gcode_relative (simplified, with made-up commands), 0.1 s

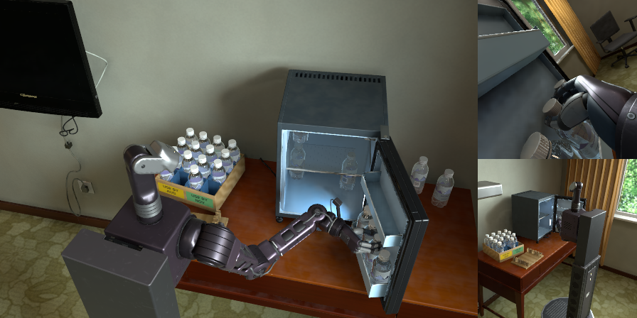R 421 -548 229, 38 -91 -15, -92 -38 0, 27, tips 13 16 105, 20 57 105, 5 54 106, -8 34 55, -18 32 50. Base. Camera -616 -550 1425, 69 30 -66, 38 -93 -3

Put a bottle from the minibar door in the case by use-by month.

G91 G1 X0.0 Y0.0 Z0.0 A0.0 B0.0 C0.0 S10.2
M100 (thumb) 0.0 -1.0 1.0
